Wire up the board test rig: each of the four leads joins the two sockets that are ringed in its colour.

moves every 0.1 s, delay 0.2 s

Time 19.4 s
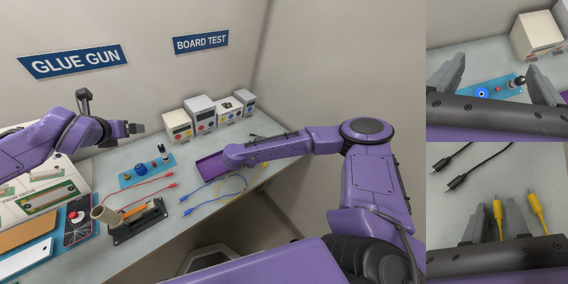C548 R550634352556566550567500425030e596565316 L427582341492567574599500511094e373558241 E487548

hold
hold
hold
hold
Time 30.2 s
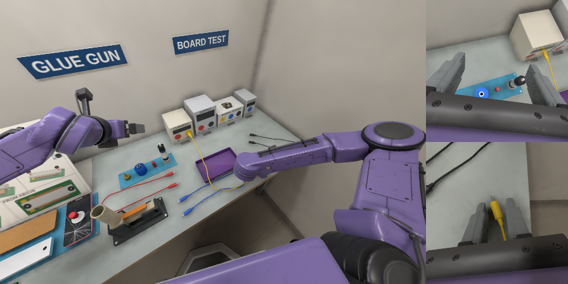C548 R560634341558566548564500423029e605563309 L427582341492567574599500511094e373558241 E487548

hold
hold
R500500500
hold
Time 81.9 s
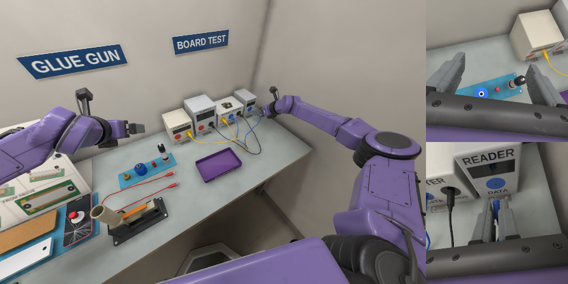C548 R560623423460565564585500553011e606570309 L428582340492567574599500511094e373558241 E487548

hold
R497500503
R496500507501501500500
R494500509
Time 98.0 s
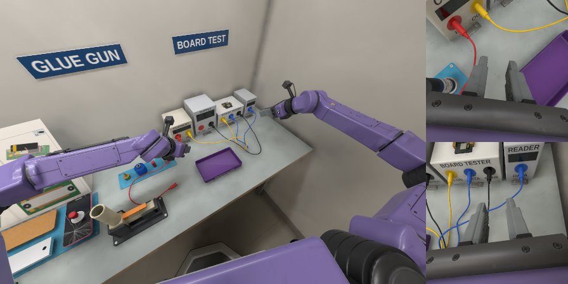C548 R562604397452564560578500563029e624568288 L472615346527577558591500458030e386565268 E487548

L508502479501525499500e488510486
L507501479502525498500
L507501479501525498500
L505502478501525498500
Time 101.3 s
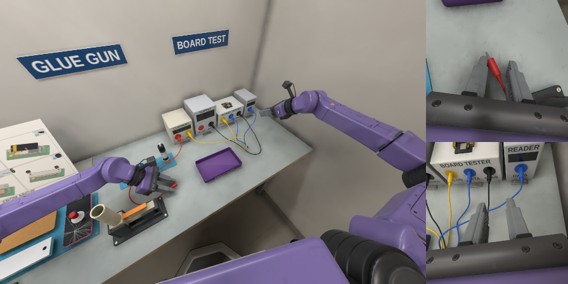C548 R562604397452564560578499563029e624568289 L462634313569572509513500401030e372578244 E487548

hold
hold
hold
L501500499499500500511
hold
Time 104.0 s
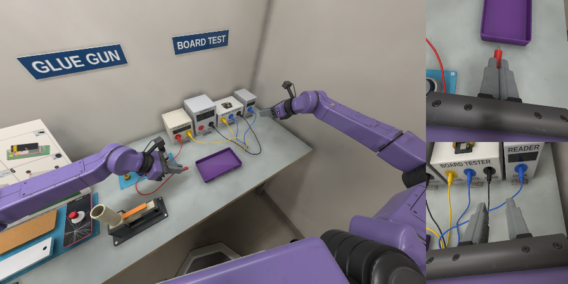C548 R562605397452564560578499563029e624568288 L471621328560573534550500413005e376573254 E487548

L518499533501474500500
L518498533501474500500
L518498533501473500500
L517499533500473500500
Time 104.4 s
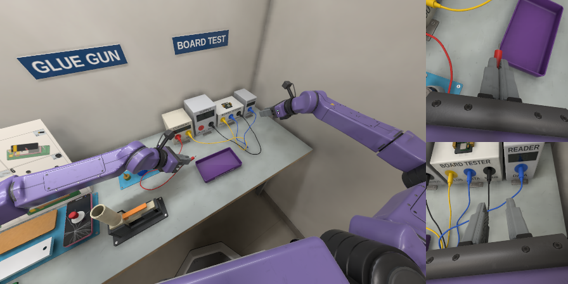C547 R562605397452564560578499563029e624568289 L477621339548572550572500431005e382571264 E487548

L517499532500473500500
L517499532500473500500
L517499532501473500500
L517499531501473500500
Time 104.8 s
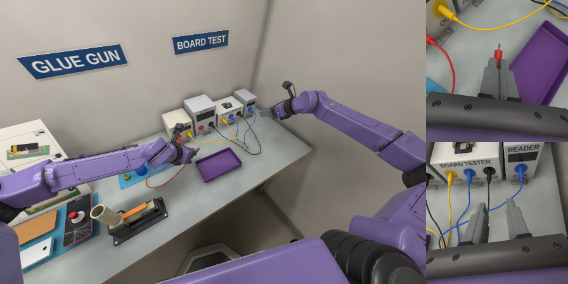C548 R562605397452564560578499563029e624568289 L482620349532572561589500455005e392570275 E487548

L517499531501473500500
L516499530500474500500
L516499530500474500500
L516499529500474500500
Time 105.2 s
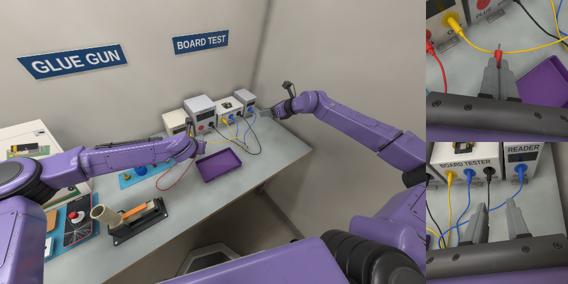C548 R562605397452564560578499563029e624568289 L487620359513572568598500482005e406568285 E487548

L516499529500474501500
L515500528500475501500
L510502527500477501500
L504506526501480500500
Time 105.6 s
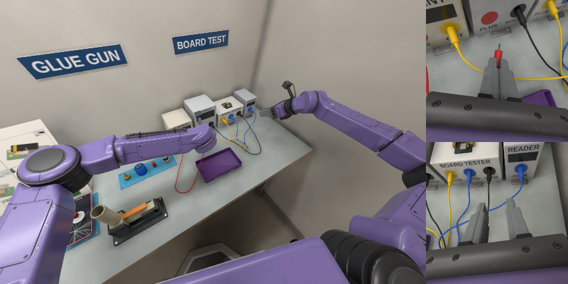C548 R562605397452564560578499563029e624568289 L492620369493572569599500511005e423567292 E487548

L497510524501484500500
L492511521501489500500
L492509515500493500500
L495505508
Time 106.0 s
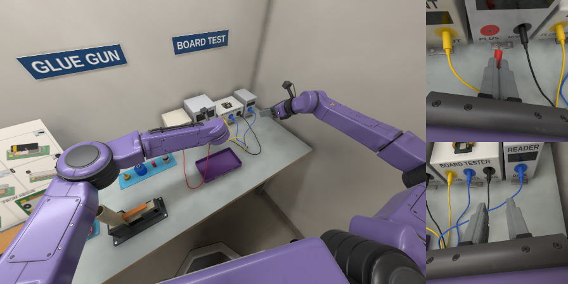C548 R562605397452564560578499563029e624568288 L493622377479572566595500530005e435569295 E487548

hold
hold
hold
L502496494500500500525
L504490487
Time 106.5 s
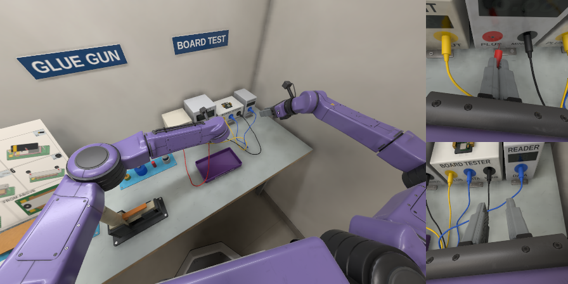C548 R562605397452564560578500563029e624568289 L492623379477572566595500533005e436570295 E487548

L508481476
L510474467
L512471463
L511472464e493480496
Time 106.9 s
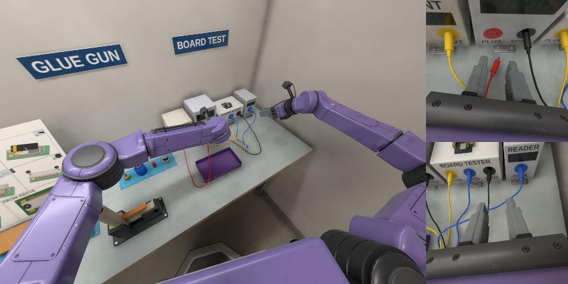C548 R562605397452564560578500563029e624568288 L493620374478572566595500532030e435566294 E487548

L509477470
L507483478
L504490487
hold
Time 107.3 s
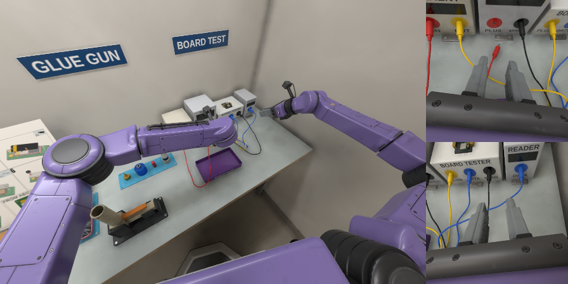C547 R562604397452564560578500563029e624568289 L497611364478572566595500532030e433560293 E487548

hold
hold
L500500499
hold
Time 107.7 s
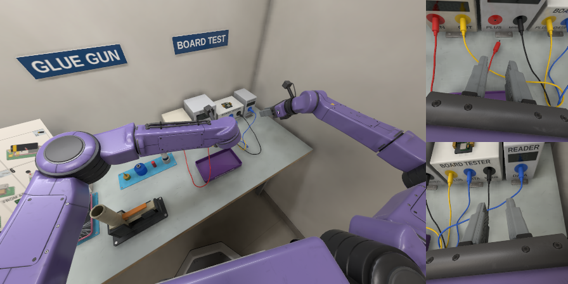C548 R562604397452564560578500563029e624568289 L498610361477572566595500533030e433559293 E487548

R499500499 L498499499
R491502497500502500500 L490496498501501500500
R481504493500504500500 L478491496501502500500
R466507488500507500500 L462484493502504501500
R453509483500510500500 L448479491503505501500
R444511479500512501500 L438475489504506501500
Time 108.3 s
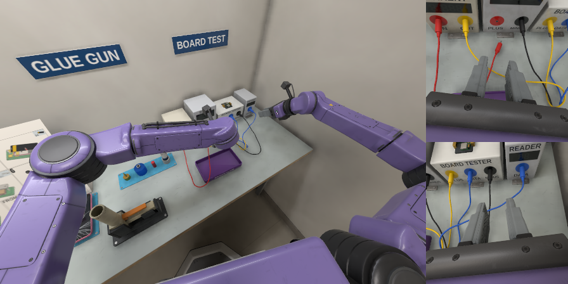C548 R558605396454564561579500561029e623567289 L494608360478571566595500531030e426557292 E487548

R440512477501513501500 L434474488504506501500
R439513477501513501500 L433473487504507501500
R439513477501514501500 L433474487503506501500
R439512477501514501500 L436475487503506501500
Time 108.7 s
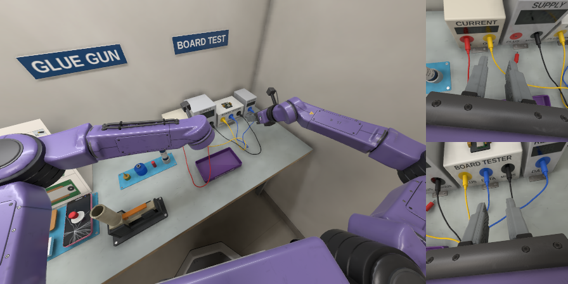C548 R542609390462565566587500550029e620565294 L475600357482568571597500525030e406554283 E487548

R438512477501514501500 L441476488503505501500
R439512477501514501500 L452481490503505501500
R439512477501514501500 L464485493
R440513477500514501500 L478491496
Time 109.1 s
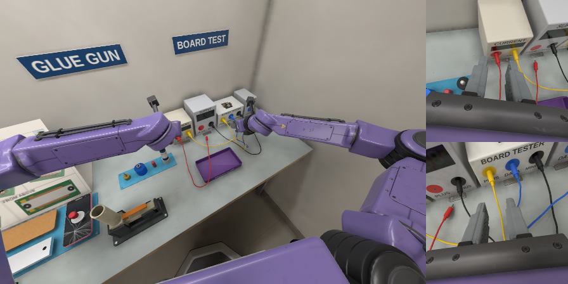C547 R520614381474564572594500535029e608560306 L454592352487565575598500517030e389554268 E487548

R440514477500513501500e433494537
R445517480500513500500
R452520483501512500500 L499500500500500500500
R467523490501510500500
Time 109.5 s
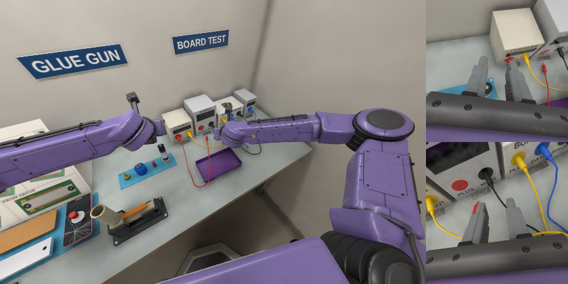C547 R503618375483564575598500522029e588557318 L448590351488564576599500516030e385554263 E487548

R481522496500508500500
R492516500500505500500
hold
hold
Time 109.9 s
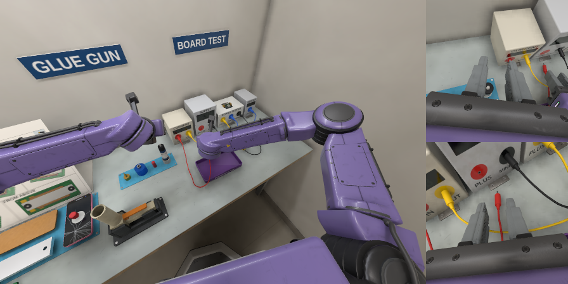C547 R493625371492563577599500511029e574559322 L448590351488564576599500516030e385555263 E487548

hold
hold
R500504507
R500508515500501500500
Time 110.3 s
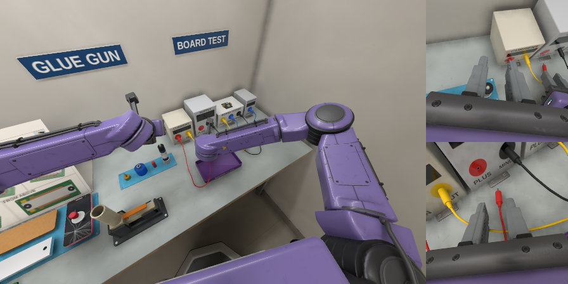C547 R492626372493563577600500510029e574560323 L448590351488564576599500516030e385555263 E487548

R500513521
R500515523500502500500
R500516519
R500516513
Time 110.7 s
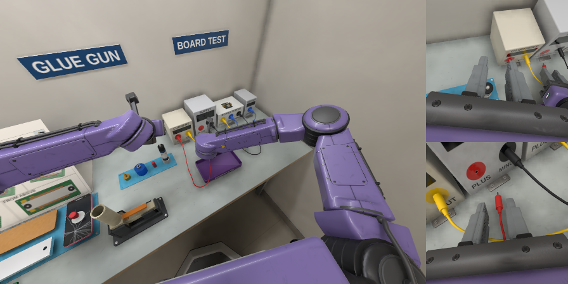C548 R492630377494563577600500509029e572562323 L448590351488564575599500516030e385555263 E487548

R500512507
R500508503
hold
hold
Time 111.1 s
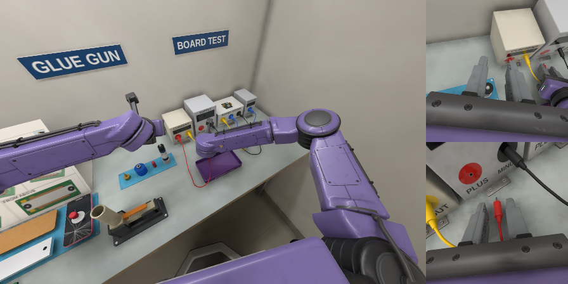C548 R492634380494563577600500508029e571565324 L448590351488564575599500516030e385555263 E487548

hold
R500500500500500500470
hold
hold
hold
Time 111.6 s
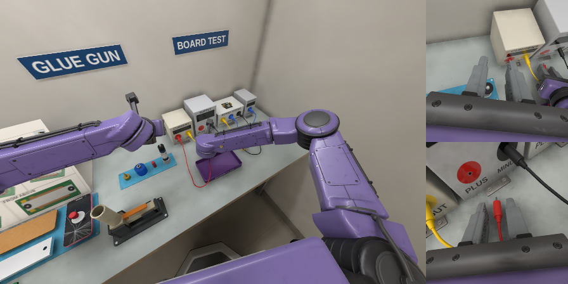C548 R492634380494563577600500508012e570565324 L448590351488564576599500516030e385555263 E487548

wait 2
R500491500500498500500
R499481500500495500500
R499468499500489501500
R500461497500484501500
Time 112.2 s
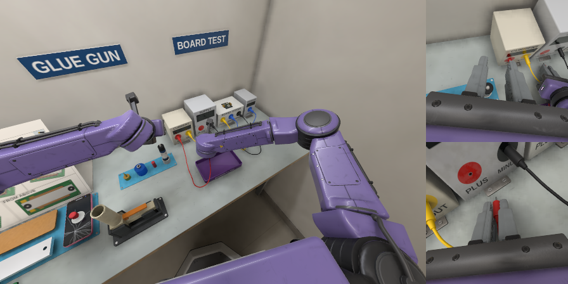C548 R492632380493563577600500509011e572564324 L448590351488564575599500516030e385555263 E487548

R502465494500481500500
R503475492500479500500
R503486491500479500500
R503494492500479500500
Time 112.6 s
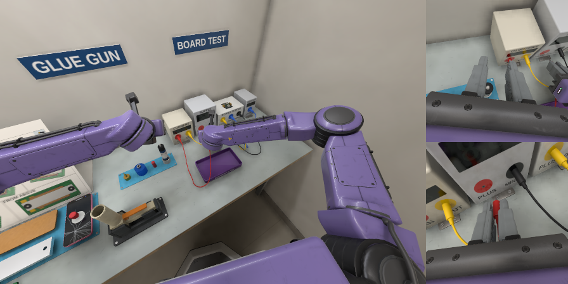C547 R492622379478563574596500528011e582560321 L448590351488564576599500516030e384555263 E487548

R500500497500481500500
R496505504500484500500
R493509510500487500500
R491510513500491501500
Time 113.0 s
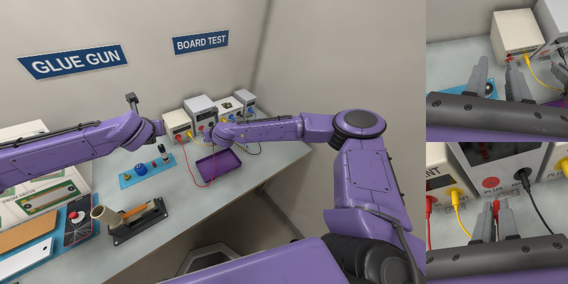C547 R492621378463564568588500548011e589562318 L448590351488564576599500516030e384555263 E487548

R493508510500494501500
hold
R499501502500499500500
hold
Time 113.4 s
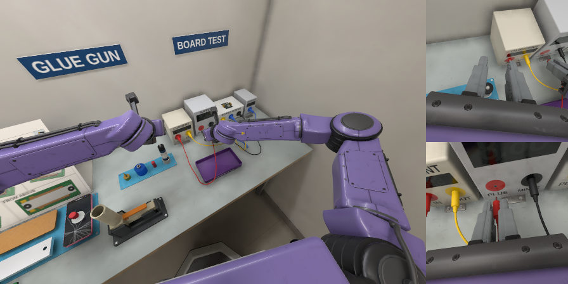C548 R490623381457563565584500555011e589564319 L448590351488564575599500516030e385555263 E487548

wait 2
R500500500502500501500
R500499500504500502500
R500500500505500503500
R500499500506501504500
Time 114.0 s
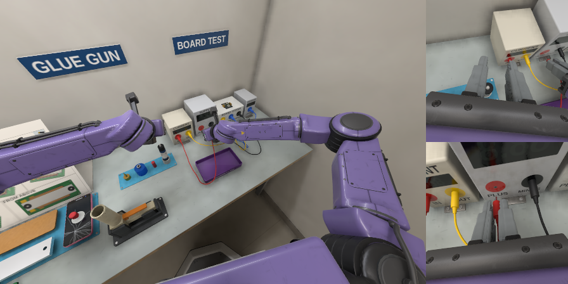C548 R490623381457563565583500555011e589564319 L448590351488564576599500516030e385555263 E487548

R500499501507501504500
R500499501507501505500
R499499500507500505500
R499499500507500505500
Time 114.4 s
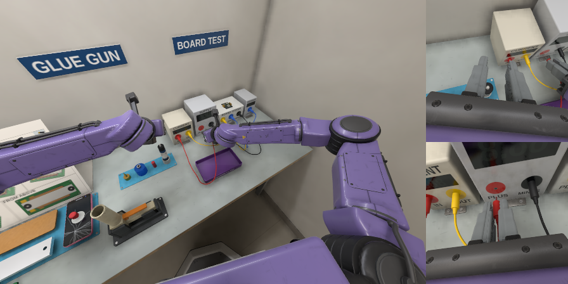C548 R490623381455557569584500554011e591567318 L448590351488564576599500516030e385555263 E487548

R500499500507500504500
R500499501506500504500
R498500504505501503500
R496500507
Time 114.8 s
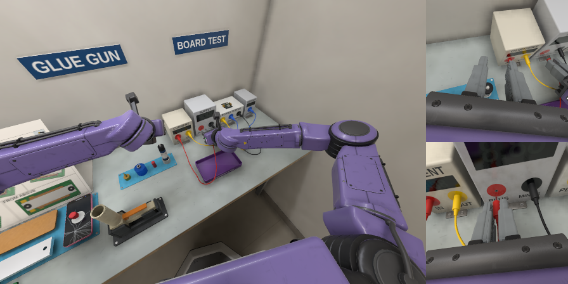C548 R490623381453549573584500554011e592570318 L448590351488564575599500516030e385555263 E487548

R494500510
R494500511
hold
R497500504
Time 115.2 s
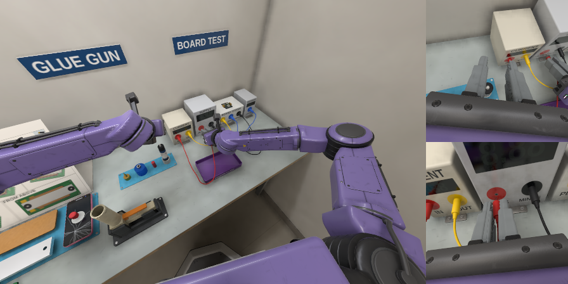C548 R488623384452545575584500554011e591572319 L448590351488564575599500516030e385555263 E487548

hold
hold
hold
hold
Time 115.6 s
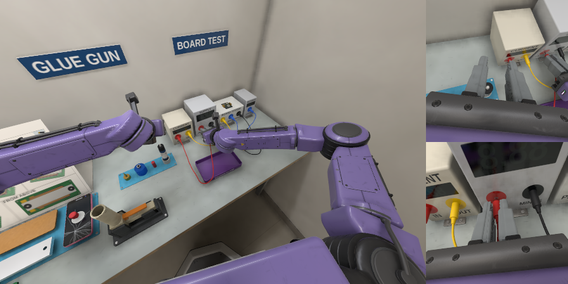C547 R488624385452546575584500554011e589572319 L448590351488564576599500516030e384555263 E487548

R499498502
R499498504
R497499508
R496499511
R495499513
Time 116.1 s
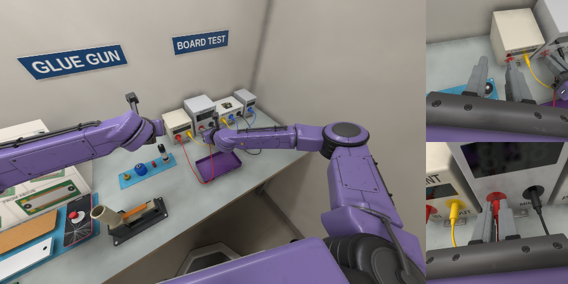C547 R487624386452546575584500554012e589572319 L448590351488564576599500516030e384555264 E487548

R494499515
R494499516
R494499515
R496499510
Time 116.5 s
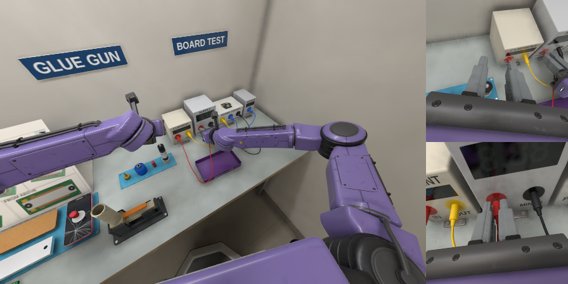C547 R486624387452547574584501554012e588572321 L448589352488564576599500516030e384555265 E487548

R497498506 L498502503
R498498503502500501500
R499498501
R499498500
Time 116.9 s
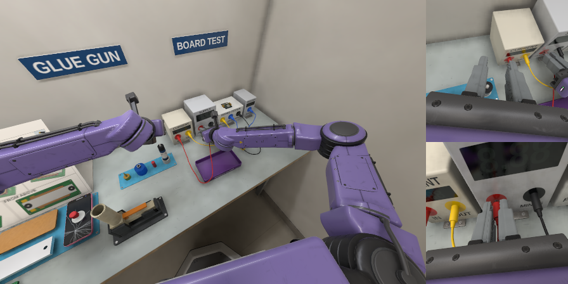C547 R487624386452546575584500554011e588572320 L448590351488564576599500516030e384555264 E487548

hold
hold
L500500500
hold
hold
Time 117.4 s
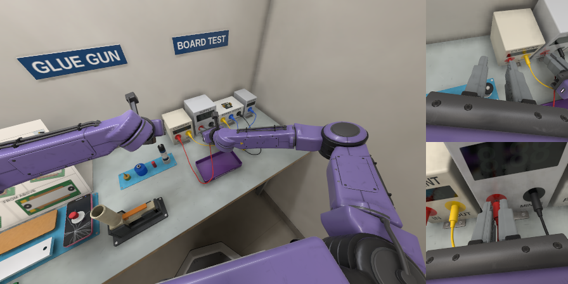C548 R487624386452546575584500554011e589572319 L448590351488564575599500516030e384555263 E487548

R499499500501500500510
hold
R500500500
hold
hold
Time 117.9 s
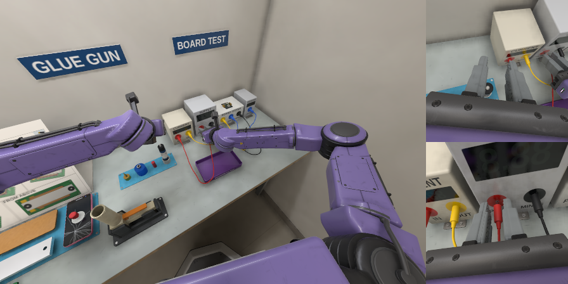C547 R487623386452545575584500554021e589572320 L448590351488564576599500516030e385555263 E487548

hold
hold
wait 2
R507508488500501500500
R513515477500502500500
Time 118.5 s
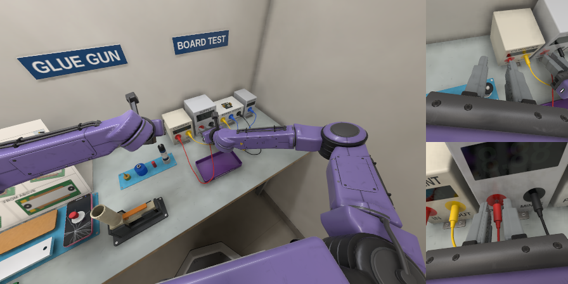C548 R487624386452545575584500554021e589572319 L448590351488564575599500516030e385555263 E487548

R512515477
hold
R503503495500501500500
hold
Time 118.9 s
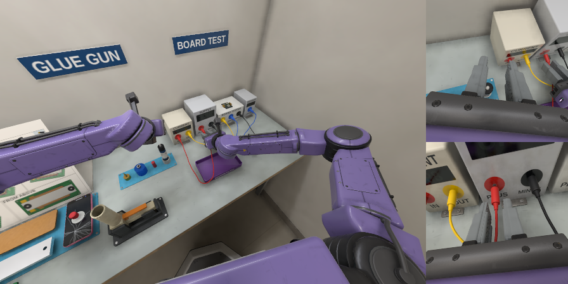C547 R490627380453545576585500552021e592574318 L448590351488564576599500516030e384555264 E487548

hold
R500500499500500500478
hold
hold
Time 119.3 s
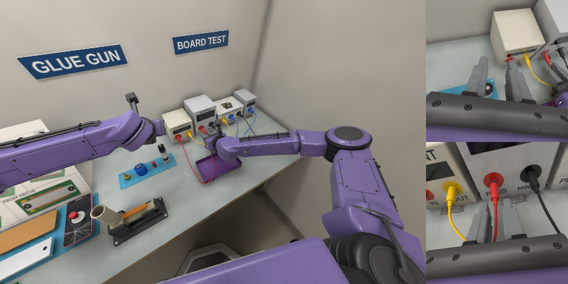C548 R491628380454545576585500552017e592574318 L448590351488564575599500516030e385555263 E487548

hold
R500500501
R497501507
R494501514
R492501516
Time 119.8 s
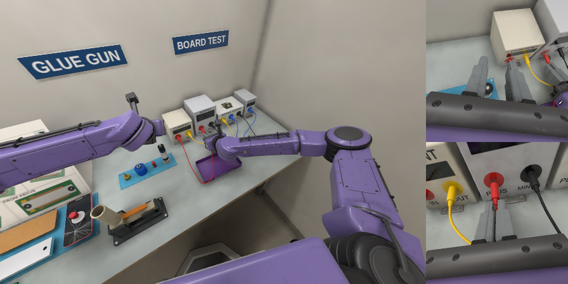C547 R491628380454545576585500552006e592574318 L448590351488564576599500516030e385555264 E487548

R492501514
R495501514
R497501513
R497501511
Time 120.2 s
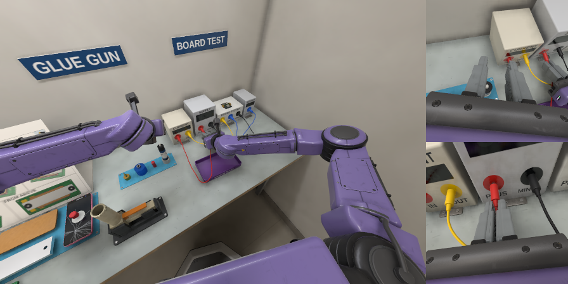C547 R489628383453545576585500552007e590574320 L448589352488564576599500516030e384555264 E487548

R496501510 L498502502
R497502510 L499502503
R497503508
R498502505
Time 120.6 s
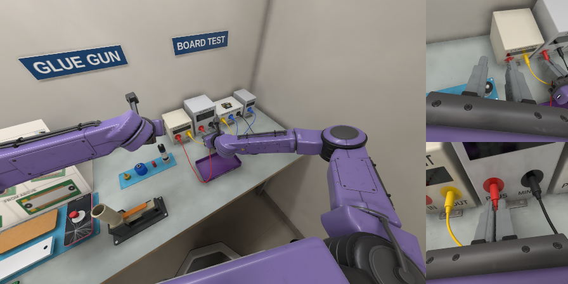C547 R489628383453545576585500552006e590574320 L448589352488564576599500516030e384555264 E487548

R499501502
R500501499 L499501502
R501500496
hold
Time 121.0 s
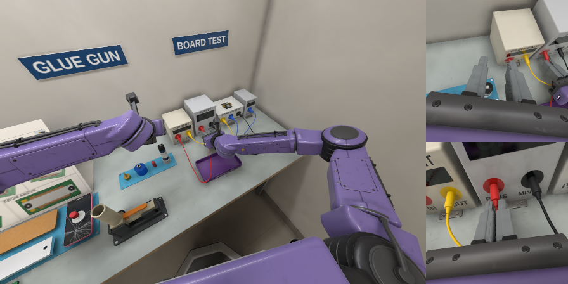C547 R489628383454545576585500552006e590574319 L448590351488564576599500516030e384555264 E487548

hold
hold
hold
hold
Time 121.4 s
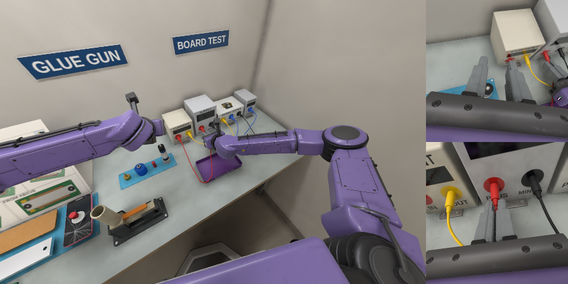C548 R490628382454545576585500552006e591574319 L448590351488564575599500516030e385555263 E487548

R500500499500500500524
R500500500
hold
R499500501
hold
